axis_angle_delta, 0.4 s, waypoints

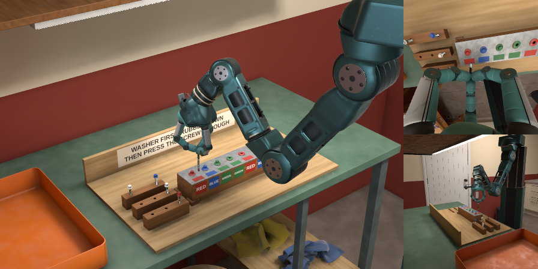R 504 -62 157, 0 1 -100, -90 -43 0, 4, tips 0 -9 136, 9 5 136, -10 6 136. Base. Camera -156 1149 987, 41 -77 -49, -88 -47 -1

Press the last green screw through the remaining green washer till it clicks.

position: -2.4 -8.9 -0.1; rotation: -0.03 0.02 -1.00 10.5; gripper: 0.0; thumb: 0.0 1.0 -0.8; index: -1.3 -0.7 -1.0; middle: 1.4 -0.8 -1.2
